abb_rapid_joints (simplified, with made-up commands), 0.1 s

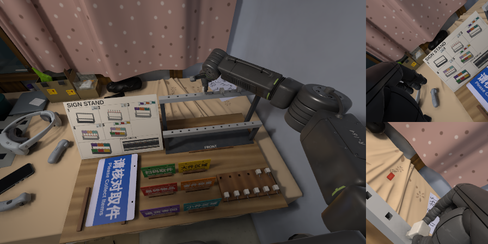R joints 76 30 -81 69 49 -62 42, 691 -186 357, 1 -11 -99, 100 3 1, 7, tips 13 26 104, 13 54 105, 5 38 53, -9 36 47, -18 35 42. L joints 72 135 -45 141 114 -63 15, 266 385 582, 0 0 -100, -100 0 0, 81, tips 13 10 103, 18 -89 104, 3 -90 105, -11 -90 102, -24 -88 86. Torso joints 915. Base. Head -8 50. Camera 129 -10 821, 64 -9 -77, -14 -99 0
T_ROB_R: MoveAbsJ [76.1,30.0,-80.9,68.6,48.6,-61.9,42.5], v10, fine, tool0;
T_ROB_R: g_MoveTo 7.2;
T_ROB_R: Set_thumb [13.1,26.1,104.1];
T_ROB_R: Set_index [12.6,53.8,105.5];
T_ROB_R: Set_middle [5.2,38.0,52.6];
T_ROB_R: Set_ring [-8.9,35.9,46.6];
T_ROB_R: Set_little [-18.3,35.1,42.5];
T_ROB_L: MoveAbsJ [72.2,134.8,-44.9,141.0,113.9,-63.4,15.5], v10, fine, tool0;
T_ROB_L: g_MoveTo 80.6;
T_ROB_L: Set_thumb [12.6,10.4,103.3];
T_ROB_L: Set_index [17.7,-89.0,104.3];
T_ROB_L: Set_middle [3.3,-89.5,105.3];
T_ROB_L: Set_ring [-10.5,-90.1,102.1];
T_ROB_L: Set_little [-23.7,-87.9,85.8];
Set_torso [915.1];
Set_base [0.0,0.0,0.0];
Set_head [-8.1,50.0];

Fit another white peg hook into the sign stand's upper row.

T_ROB_R: MoveAbsJ [75.8,29.9,-81.0,68.4,48.4,-61.5,42.6], v20, fine, tool0;
T_ROB_R: g_MoveTo 0.0;
T_ROB_R: Set_thumb [13.5,37.3,101.0];
T_ROB_R: Set_index [14.9,41.5,101.3];
T_ROB_R: Set_ring [-9.1,36.2,46.3];
T_ROB_R: Set_little [-18.0,35.1,42.5];
